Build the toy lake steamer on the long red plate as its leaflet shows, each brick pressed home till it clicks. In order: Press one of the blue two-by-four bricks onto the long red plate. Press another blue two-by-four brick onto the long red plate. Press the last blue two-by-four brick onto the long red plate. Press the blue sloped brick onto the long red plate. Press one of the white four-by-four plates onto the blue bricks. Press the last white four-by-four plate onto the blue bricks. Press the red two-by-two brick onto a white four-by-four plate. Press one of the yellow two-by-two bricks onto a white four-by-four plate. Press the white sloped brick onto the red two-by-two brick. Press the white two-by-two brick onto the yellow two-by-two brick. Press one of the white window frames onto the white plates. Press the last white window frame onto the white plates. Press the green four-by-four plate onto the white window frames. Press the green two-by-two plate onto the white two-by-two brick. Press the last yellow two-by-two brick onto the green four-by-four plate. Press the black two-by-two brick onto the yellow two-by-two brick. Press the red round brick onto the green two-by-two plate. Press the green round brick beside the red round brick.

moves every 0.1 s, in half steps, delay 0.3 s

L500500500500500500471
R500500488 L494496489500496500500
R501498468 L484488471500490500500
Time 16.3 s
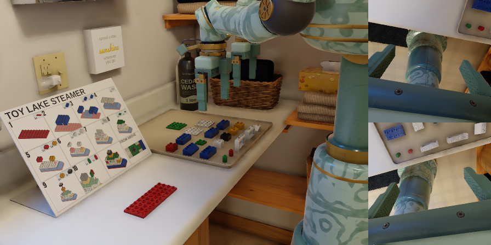C520 R546571536500600500555500584110e610510504 L516571478500600500555500583110e543509411

R501498441 L475480448500482500500
R502500421 L466476428500474500500
R503500411 L460472417500470500500
R503500411 L456470413500468500500
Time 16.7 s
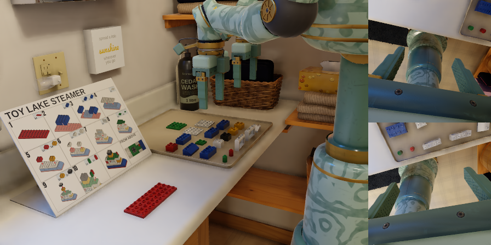C520 R546571531500600500555500584110e611511502 L514569474500600500551500586081e543509409

R501500413e516502460 L454470412500468500500e511506455
R499500413e517502480 L454470414498468500500e508504461
R501502413e518500490 L454468414498468500500e507502469
R501502411e514500490 L456468415498468500500
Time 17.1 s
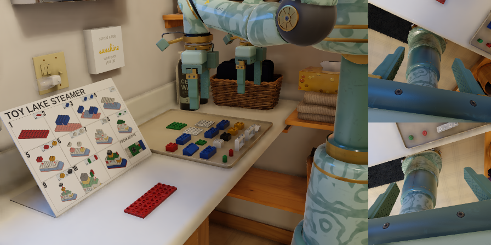C520 R546570512500600500555500584110e614512491 L505563456500600501530499595081e547511399

R501500413e507500491 L457470411498468500500
R502500417e503500490 L455470410498468500500
R502500432e501500496 L454468412500468500500
R501500450e498500498 L454468414500468500500
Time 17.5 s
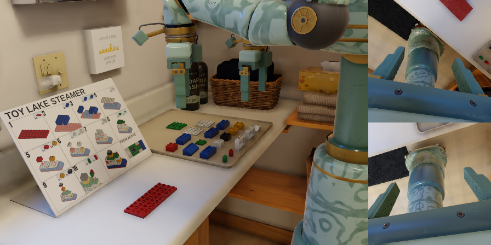C520 R546571491500600500555500583110e618512486 L494555435500600500504500600081e549512390

R500500470e497500495 L457472419498470500500
Re497500495 L461474425498472502500
L469478439498476502500
L476482454498482500500
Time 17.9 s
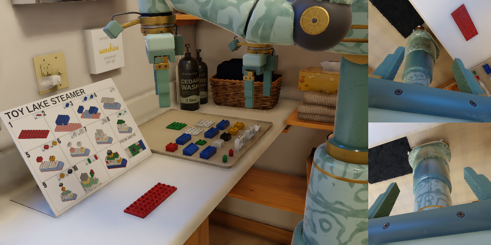C520 R546571480500600500555500583110e618512486 L485549419500600501483499599081e548512388

L486488472500490500500
hold
hold
hold
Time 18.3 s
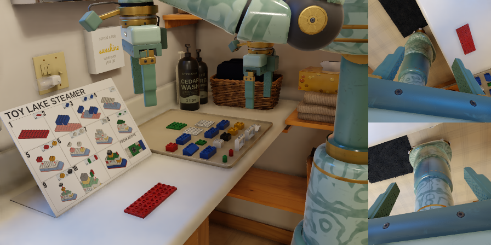C520 R546571479500600500555500583110e618512485 L478545406500600501467499595081e545512389

hold
hold
Re495500521
Re492502539
Re493502533
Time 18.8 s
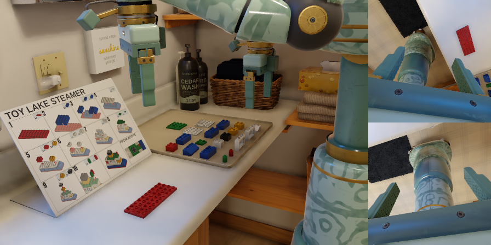C520 R546571479500600500555501584110e618512485 L478545406500600500467500594081e545512388

hold
hold
hold
B501499498
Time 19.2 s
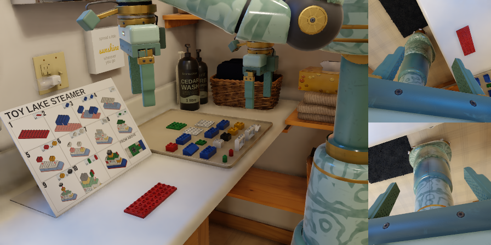C520 R546571479500600500555500584110e617512491 L478545406500600500467500595081e545512388

B503497492
B506492483
R499500504 B509487472
B512483461
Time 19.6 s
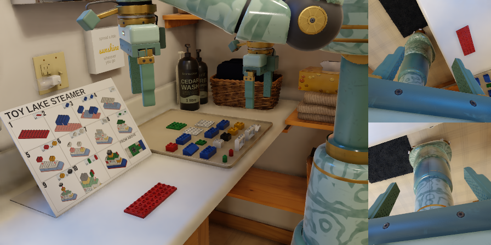C520 R546571479500600500555500583110e617512491 L478545406500600500468499595081e545512389

B515478451
B518474443
B520471436
B522468431
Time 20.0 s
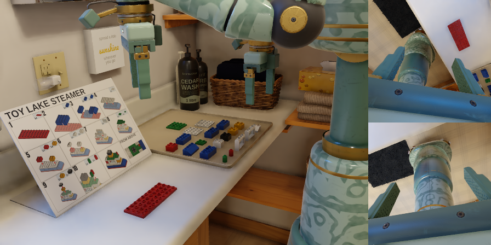C520 R550571491500600500563500578110e624512497 L475545426500600501477499597081e539512404

B523466426
L502498502 B524464422
B525463421
B525463421
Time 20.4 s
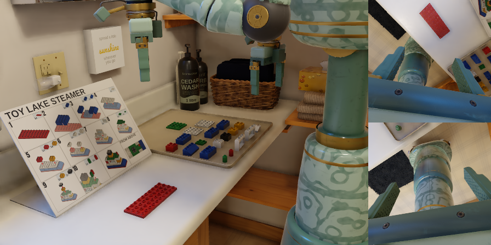C520 R562571515500600500577500564110e636512506 L475545465500600500497500600081e534512433

B524464422
B523465425
B522467429
B520470435
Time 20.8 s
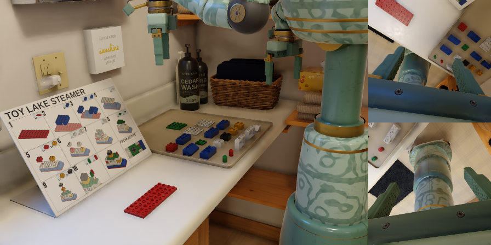C520 R582571540499600500590501543110e651512514 L486545512500600500520500598081e535512466

B518474442
B516478450
B514482459
B510486470
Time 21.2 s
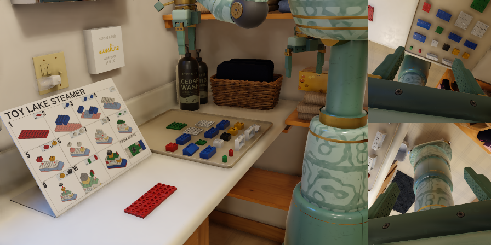C520 R601571555499600500597501526110e663512516 L502545545500600500538500592081e540512487

B506491480
B503496490
hold
hold
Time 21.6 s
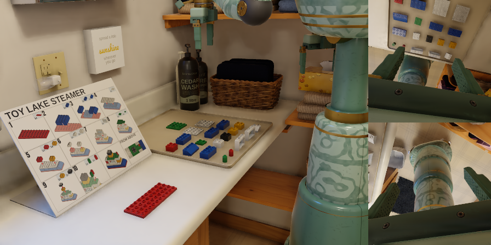C520 R617571563499600500599501513110e673512517 L517545567500600500550500586081e548512505

hold
hold
hold
hold
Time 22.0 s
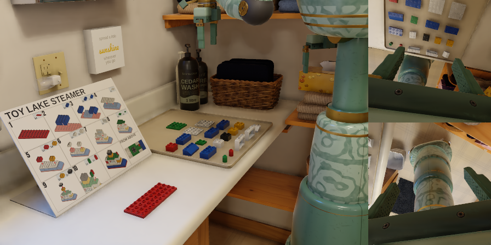C520 R617571563499600500599500512110e673512516 L518545568500600500551500586081e548512506

hold
hold
hold
hold
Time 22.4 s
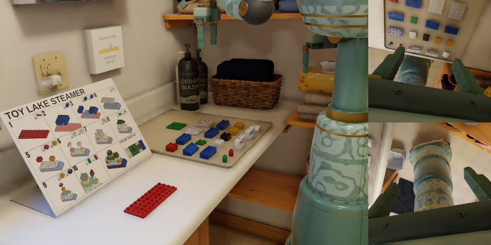C520 R618571563499600500599501512110e673512517 L518545568500600500551500586081e548512506

R502504500 L502502500
R500512500e500512500 L500510500e500512500
R500520500e500524500 L498522498e502524500
R500528500e500534498 L498532498e502534502
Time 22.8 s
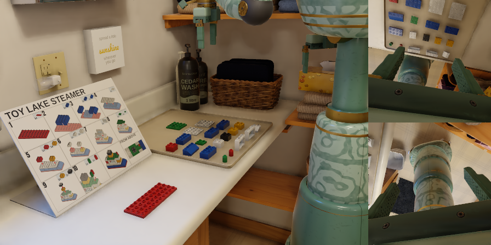C520 R618571563499600500599501512110e673512517 L518545568500600500551500586081e548512506

R500538500e500538500 L500538500e500538500
R500548498e500542502 L502546500e495540495
R500552500e502542502 L502552500e493540493
R500544500e502542502 L500546500e496540497
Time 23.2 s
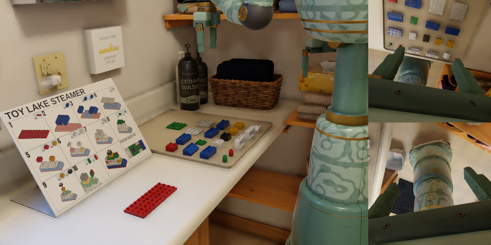C520 R618575563499600500599501512110e673517517 L518549568500600501551500586081e548516506

R500542500e502542500 L498542500e498542498
R500542500e500542500 L500540500e500542500
R500542500e500542500 L500542498e500542498
R500538500e500542500 L500538500e502542500
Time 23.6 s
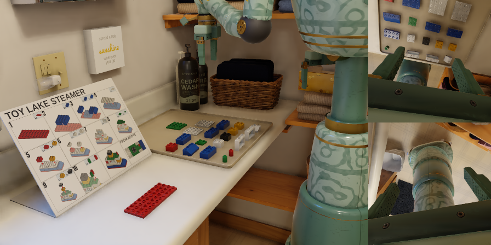C520 R618587563499600500599501512110e673528517 L518561568500600500551500586081e547527505

R500540498e500542500 L500540500e500542500
R500542498e500542500 L500542500e498542500
R500542500e500542500 L500542500e500542500
R500542500e500542500 L500542500e502542500
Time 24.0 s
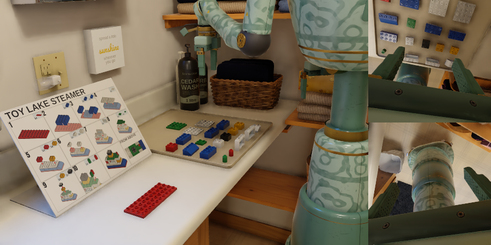C520 R618595563499600500599501512110e673535517 L518569568500600500551500586081e547534505

R500538500e500542500 L500538500e502542502
R500540500e500542498 L500540498e502542500
R500542500e500542500 L500542500e500542500
R500542498e500542500 L500542500e500542500
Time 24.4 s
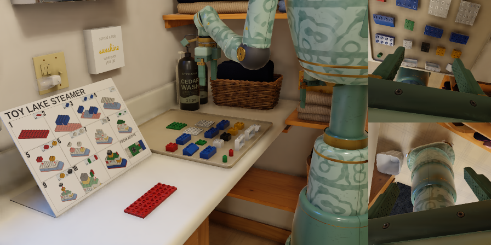C520 R618605563499600500599501512110e673546517 L518580568500600500551500586081e547546505

R500540500e500542500 L500540500e500542502
R500540500e500542500 L502540500e500542500
R500540500e500542500 L502540500e500542500
R500540500e500542500 L500540498e500542500
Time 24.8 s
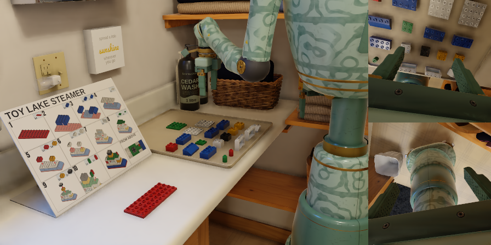C520 R617613563499600500599501512110e673553517 L518588568500600500551500586081e547553505

R502542500e500542500 L500542498e502542500
R500540500e500542500 L500540500e502542502
R500534500e500542498 L500534500e503542505
R500526500e498540498 L500526500e509540509
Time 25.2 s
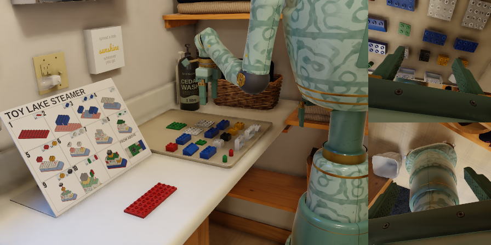C520 R618623563499600500599501512110e673565517 L518598568500600500551500586081e547564505

R500516498e498526498 L500516500e507526507
R500506500
hold
hold
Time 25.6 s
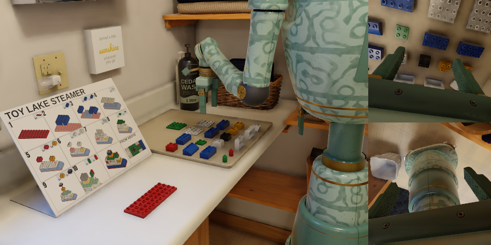C520 R618630563499600500599501512110e673571517 L518604568500600501551500586081e548571506

hold
hold
L504506503
L505514507
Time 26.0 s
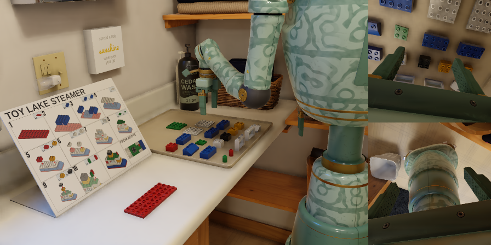C520 R618631563499600500599501512110e673572517 L518605568500600501551500586081e548572506

L508538513500502500500
L510558516500504500500
L506556511500504500500
L505540505
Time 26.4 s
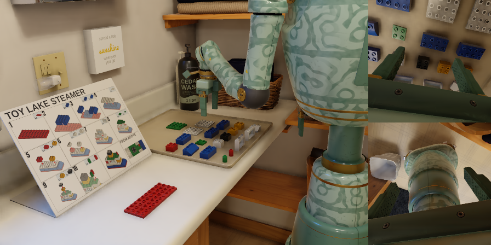C520 R618631563499600500599501512110e673572517 L519609570500600500552500586081e546572505

L504520503
hold
L500500500
hold
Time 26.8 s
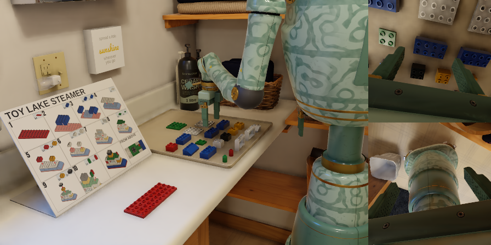C520 R618631563499600500599501512110e673572517 L520618571500600500553500585081e542571503

L500504500
L500520500
L500538498
L500544498
L500538500
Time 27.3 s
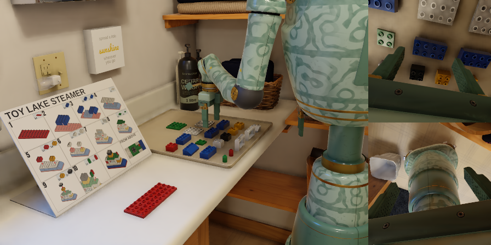C520 R618631563499600500599501512110e673572517 L520620571500600500553500585081e542571503

L500526500
L500516500
L500508500
hold
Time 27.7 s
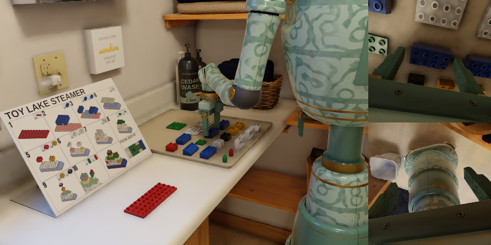C520 R618631563499600500599501512110e673572517 L520628571500600500553500585081e540571502

hold
hold
L502500498500500500460
L502500498500500500460
L500500500500500500460
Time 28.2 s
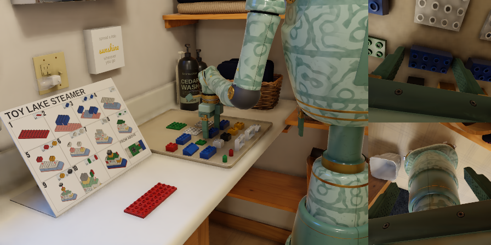C520 R618631563499600500599501512110e673572517 L520629571500600500553500585081e540571502

L500498500500500500490
L500486500500500500490
L500466498500500500490
L493454481500508500500
L477454450498522500500
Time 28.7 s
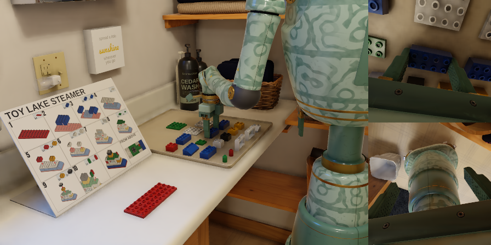C520 R618631563499600500599501512110e673572517 L520629571500600500553500585062e540571502

L465466424498534500500e466488430
L459482409500538500500
L458496403500538500500
L458502401498538500500
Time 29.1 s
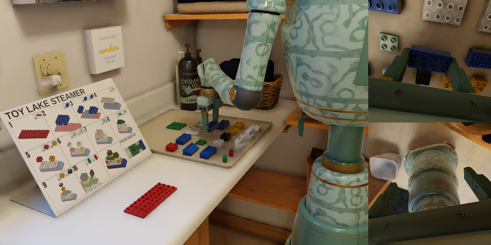C520 R618631564499600500599501512110e673572517 L518621567500600500559500581062e540571497

L458502403498540500500
L458502403500538500500
L456502402500538500500e488452417
L456504402500538500500e495452424
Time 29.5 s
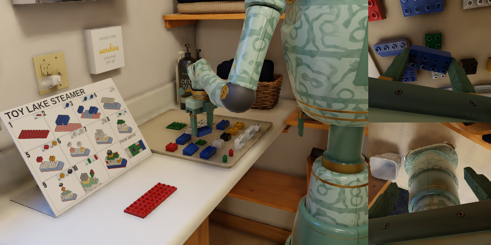C520 R618631563499600500599501512110e673572517 L509619546500600500580500561062e531565477

L458504403498538502500e496450431
L460502403498538502500e499450435
L458502405500538500500e505450442
L458502405500538500500e506450448
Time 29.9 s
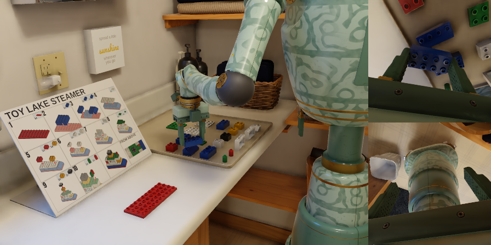C520 R618631563499600500599501512110e673572517 L499619523501600500595499532062e527552456

L458502403500540502500e511456455
L458502403500540502500e527478468
L458502403500538502500e539498482
L458502403500538502500e543512494
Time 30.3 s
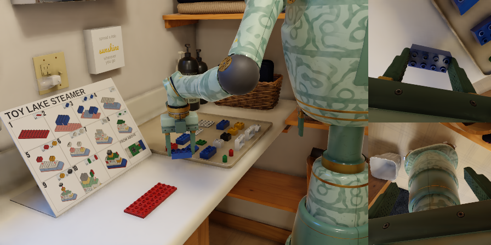C520 R617631563499600500599501512110e673573517 L489620502500600500600500503062e528541444

L460504403498538500500e531510498
L460506403498538500500e516508500
L461506411498536502500e508508503
L467508422500532502500e498502502
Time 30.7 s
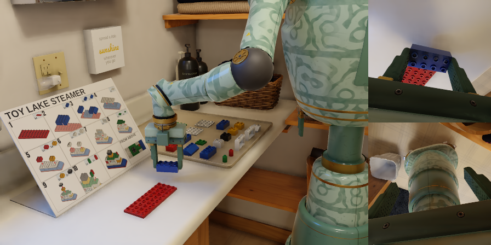C520 R618631563499600500599501512110e673572517 L480620481500600501597500474062e536541441

L476514442500524500500e491500503
L485520465
L494518487
L498508498498500502500
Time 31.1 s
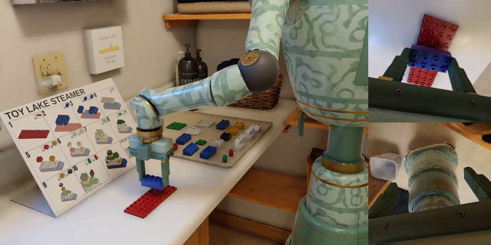C520 R618631563499600500599501512110e673572517 L472622464500600500588500453062e536542442

hold
hold
hold
L505504507
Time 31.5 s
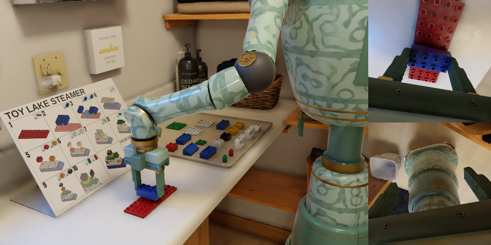C520 R617631563499600500599501512110e673573517 L470625459500600500586500449062e535543443

L508508511
L505508507
L502506502
L500506500
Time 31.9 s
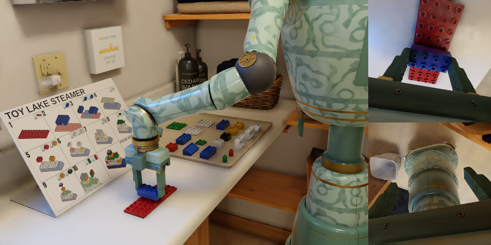C520 R617631563499600500599501512110e673573517 L471625460500600500586500449062e535543443

L500506500
hold
L500502500
L500508500
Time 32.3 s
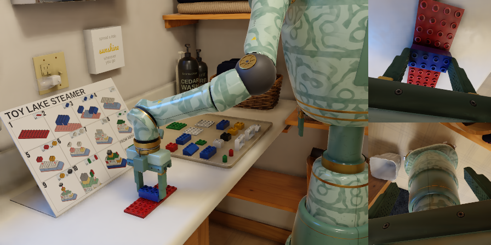C520 R617631563499600500599501512110e673573517 L471627461500600500586500449062e536544444

L500514500
L500518500
L500522500
L500524500
L500524500
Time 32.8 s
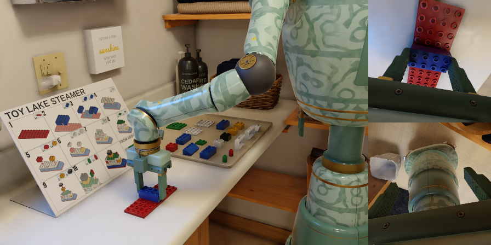C520 R618631563499600500599501512110e673572517 L471627461500600499586500449062e535544444

hold
L500522500
L500512500
L500504500
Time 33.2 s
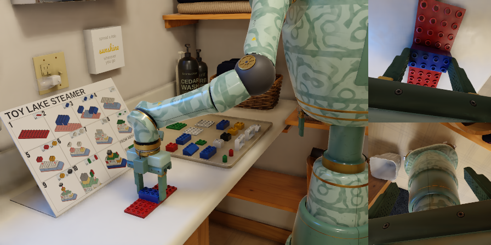C520 R618631563499600500599501512110e673572517 L471628461500600499586500449062e535545444

L500502500
hold
L502502500
hold
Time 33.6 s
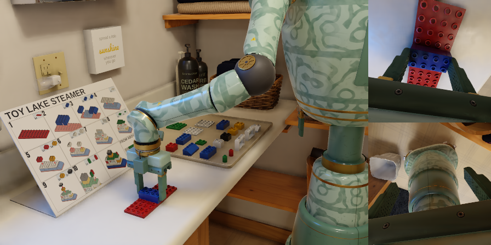C520 R618631563499600500599501512110e673573517 L471628461500600499586500449062e535544444

L502502500500500500518
hold
hold
hold
L500496500
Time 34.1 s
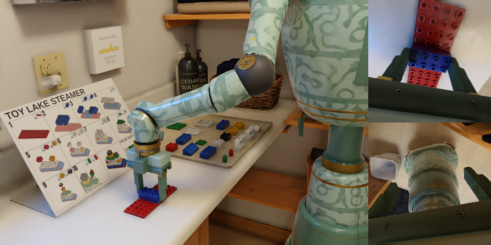C520 R618631563499600500599501512110e673573517 L471628461500600499586500449080e535544444

L502478502
L505460509500498500500
L515458522500486500500
L525470538502472500500e519500495
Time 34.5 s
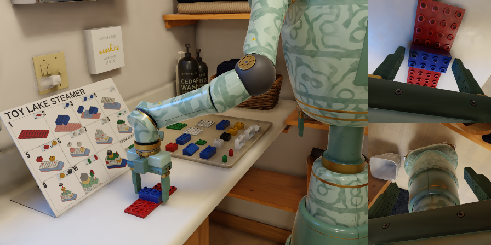C520 R617631563499600500599501512110e673573517 L471627461500600499586500449080e536543443

L531480549502464498500e522510501
L535488554500464498500
L536492554500462498500
L535494554500462500500
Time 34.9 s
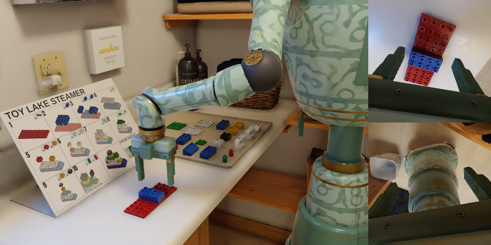C520 R618631563499600500599500512110e673572517 L476620469500600500594500465080e540543441

L535496554500462500500
L535498554500462498500e517524519
L535496554500462498500
L535496554500462498500
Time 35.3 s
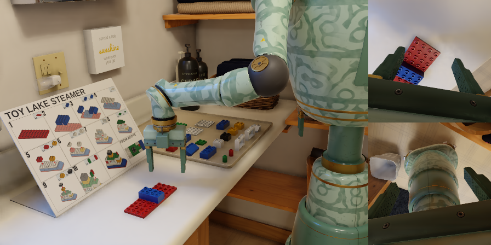C520 R618631563499600500599501512110e673573517 L483618479499600500599501489080e542545442

L535496554500462500500
L535496554500462500500
L535496554500462500500
L535496554500462498500e521530533
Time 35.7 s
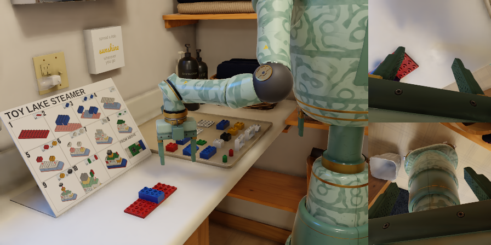C520 R618631563499600500599500512110e673572517 L491617492500600499598500521080e547551447

L536496554502462498500
L535496554500464500500
L535496554500464500500
L535496554500462500500
